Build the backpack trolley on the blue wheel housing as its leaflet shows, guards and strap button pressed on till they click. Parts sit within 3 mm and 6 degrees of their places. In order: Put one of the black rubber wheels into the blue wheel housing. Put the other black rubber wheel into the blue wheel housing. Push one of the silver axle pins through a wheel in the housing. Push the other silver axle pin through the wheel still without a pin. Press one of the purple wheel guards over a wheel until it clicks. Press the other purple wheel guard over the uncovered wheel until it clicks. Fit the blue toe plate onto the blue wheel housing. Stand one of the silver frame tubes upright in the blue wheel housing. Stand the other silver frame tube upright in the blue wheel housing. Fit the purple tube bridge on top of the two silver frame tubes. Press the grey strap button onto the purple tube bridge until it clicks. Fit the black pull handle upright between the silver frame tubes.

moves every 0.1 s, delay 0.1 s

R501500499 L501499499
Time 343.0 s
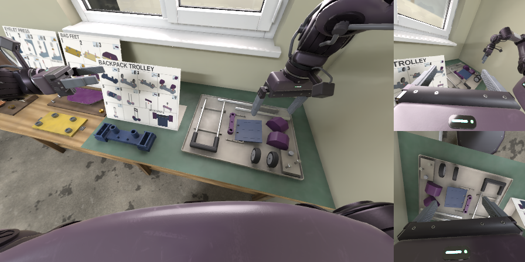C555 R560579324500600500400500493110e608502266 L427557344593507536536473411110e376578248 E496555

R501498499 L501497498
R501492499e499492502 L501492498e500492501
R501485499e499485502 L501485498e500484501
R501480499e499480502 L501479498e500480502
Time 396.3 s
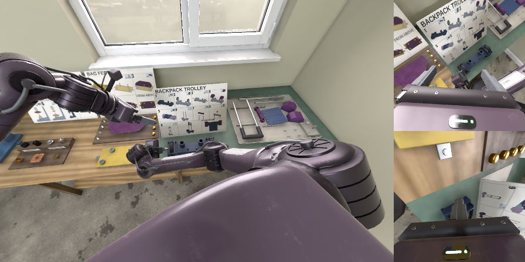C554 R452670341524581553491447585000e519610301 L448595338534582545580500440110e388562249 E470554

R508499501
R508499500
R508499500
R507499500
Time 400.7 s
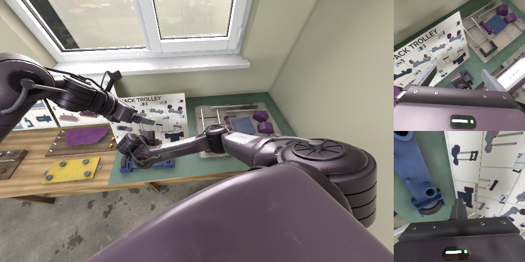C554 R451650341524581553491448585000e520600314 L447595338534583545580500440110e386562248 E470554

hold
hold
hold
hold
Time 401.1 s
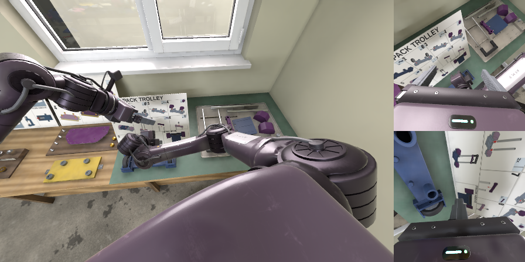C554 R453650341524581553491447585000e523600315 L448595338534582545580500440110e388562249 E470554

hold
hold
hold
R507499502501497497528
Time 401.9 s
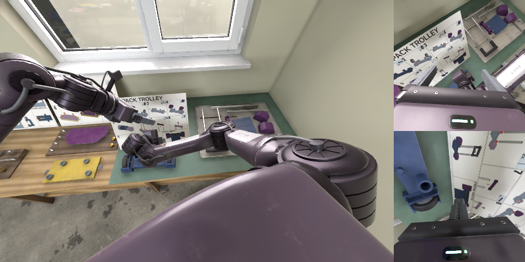C554 R458650344527577557476448582008e527599318 L448595338534582545580500440110e388562249 E470554

R541500520503481478500
R541500520502482477500
R541500518501483476500 L500500499
R540500517499483476500 L496505502501499500500e497498496
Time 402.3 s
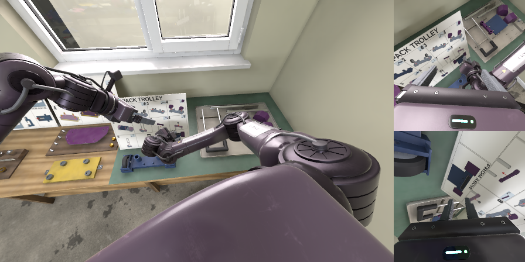C554 R476651353533564569439459568028e540594325 L448595338534582545580500440110e387562249 E470554

R540500516498483475500 L490511504502498499500e494498491
R540500516498484475500 L482519506503497498500e492506485
R539500515497485475500 L477526505504496498500
R539500515496486475500 L475530500505495497500
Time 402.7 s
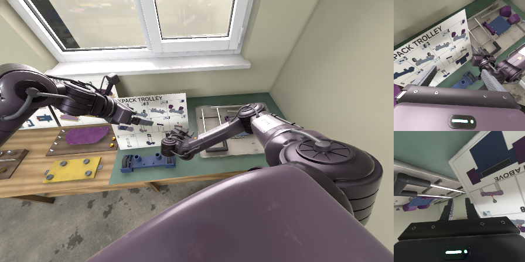C554 R493651361536553577413489548028e553588329 L443600340534581548581500442110e385562245 E470554

R539500514496486475500 L475531494506494497500e493526470
R539500513495486474500 L477531488506495498500
R539500513494487474500 L478530484505495498500
R540501513493488474500 L479529481505495497500
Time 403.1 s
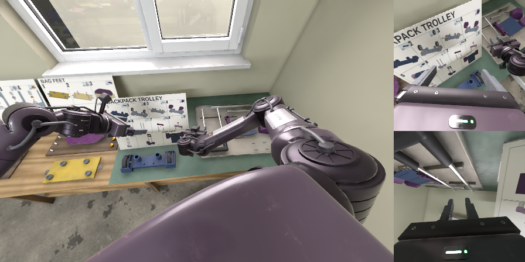C554 R510651368537543582408528527028e566581330 L432614339533575557586501448110e381572231 E470554

R540501513492489474500 L480529479505495497500
R539501512491489474500 L481528477505495497500
R539501512491489475500 L482527475504495497500
R540502510490490475500 L484526473504496498500
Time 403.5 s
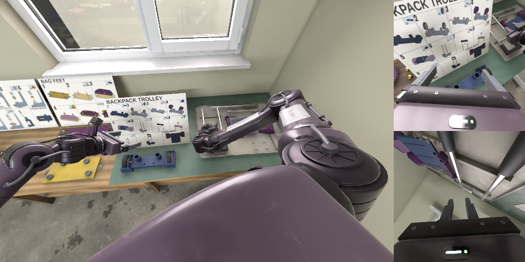C554 R528652374539538584424565506028e577574329 L423627330531570564589501455110e379576213 E470554

R540502509489490475500 L486525471504496498500
R541502509488490475500 L486524469504496498500
R541502509488491475500 L487522468504496498500
R542502507487492475500 L490520466504497498500
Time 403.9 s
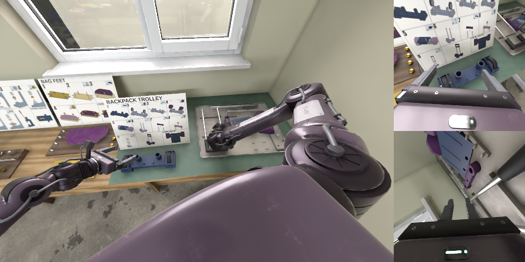C554 R545653379539537584455588482028e586567326 L416639318529565570592501461110e379575197 E470554

R542502505486492475500 L492518466503497498500
R543503503484492476500 L493514473502498499500
R543503501484493477500 L496509482502499499500
R545503499483493477500 L498505491
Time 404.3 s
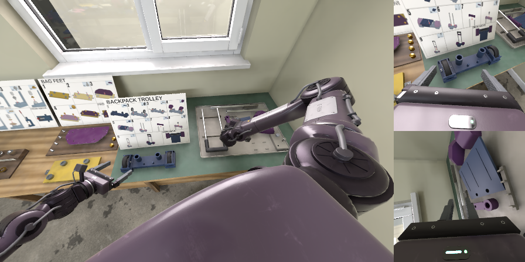C554 R564655382543540581494591459028e592561323 L412646305528561574594500465110e380570186 E470554

R545503497482493478500e517489487 L500502497500499500500
R546503493481493479500e520492481 L500500499
R546503489481494479500e522497477
R545503484481494481500e523499472
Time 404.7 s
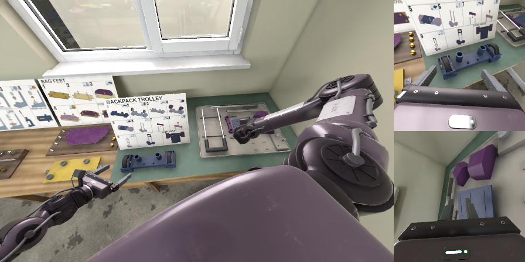C554 R584657380549545574528572437028e600556317 L412648302527560575594500466110e381570184 E470554

R546503478480494482500e523497470
R545502471480494483500e521495470
R544502466480495485500e519493472
R544503461481495486500e513488477 Le499500501
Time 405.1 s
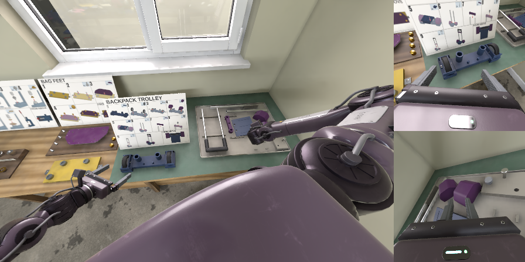C554 R603658372557552564551540423028e610554304 L411648302527560575594500466110e380570184 E470554

R543503459481495487500e510486481
R540501463483496488500
R529500474488498492500
R514501486494499496500
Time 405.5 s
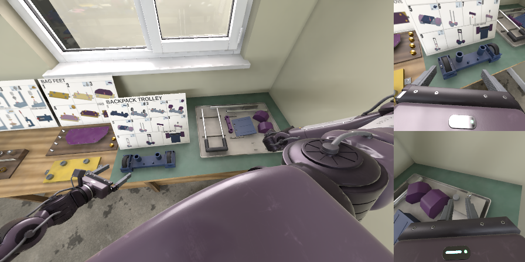C554 R622660356563557553561507421028e615549295 L411648302527560575594500466110e380569185 E470554

R505501495
hold
hold
hold
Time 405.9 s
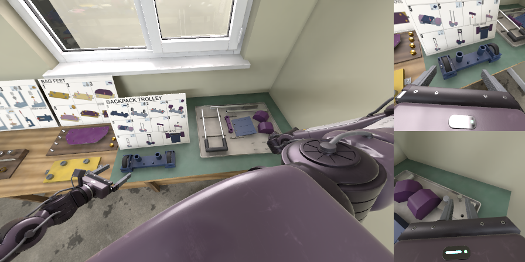C554 R625660353565557551562500421028e615548294 L411648303527560575594500466110e380570185 E470554

hold
hold
hold
R500498499
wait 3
R504504503499500500500
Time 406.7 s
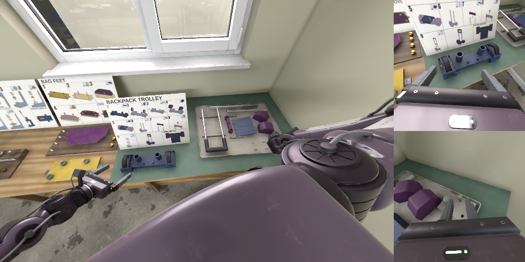C554 R626660353565557551561501421028e615548294 L411648303527560575594500466110e380570185 E470554

R509509506
R511511508
R511511508
R510508507
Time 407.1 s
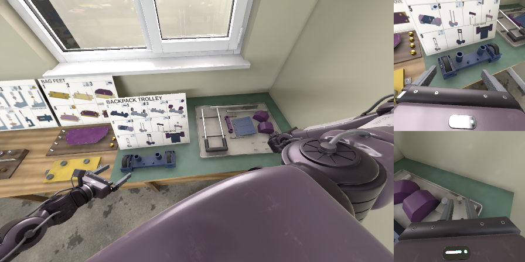C554 R629664355565558550561500421028e614550297 L411648303527560575594500466110e380570185 E470554

R508506504
R504503501
R501500500
hold
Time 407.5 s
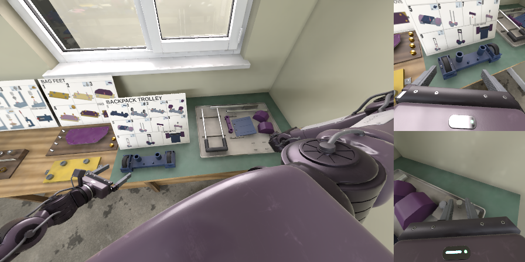C554 R632667358565558550561500421028e613552300 L411648302527560575594500466110e380569185 E470554

R500498499500500500472
hold
hold
hold
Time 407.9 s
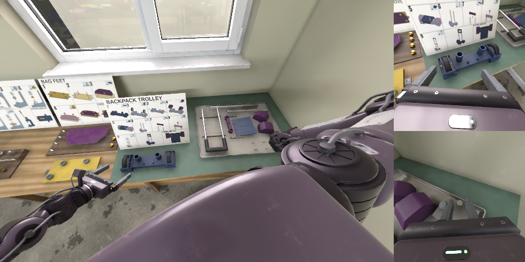C554 R632667358565558550561500421028e613552299 L411648302527560575594500466110e380569185 E470554

hold
hold
hold
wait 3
R500492499
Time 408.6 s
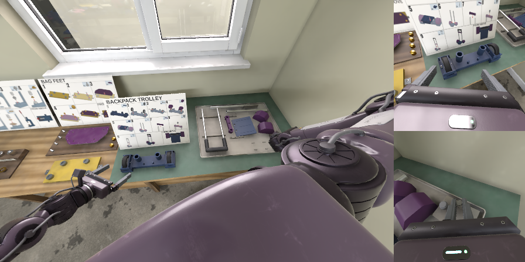C554 R632667358565558550561500421014e613552299 L411648302527560575594500466110e380569185 E470554

R500483499
R499477499
R495475500500500501500
R479482504499501506500
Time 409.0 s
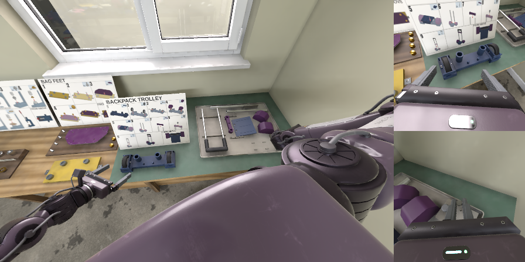C554 R632661358565558550561500421014e615548294 L411648302527560575594500466110e380569185 E470554

R462493509497502512500
R449500510496503516500
R442503509495503518500
R438504505495503518500
